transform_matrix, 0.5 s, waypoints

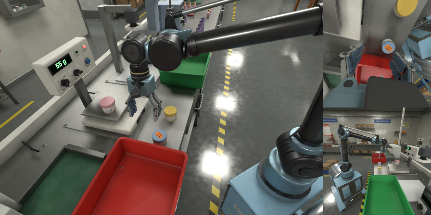R 627 458 158, -9 9 -99, -70 -71 0, 89. Camera 138 588 636, 68 -28 -67, -45 -89 -8
matrix: 0.705 -0.704 -0.086 0.627 -0.698 -0.710 0.089 0.458 -0.124 -0.003 -0.992 0.158; gripper: 0.089

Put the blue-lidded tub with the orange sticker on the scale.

matrix: 0.699 -0.704 -0.127 0.574 -0.694 -0.710 0.119 0.429 -0.174 0.005 -0.985 0.110
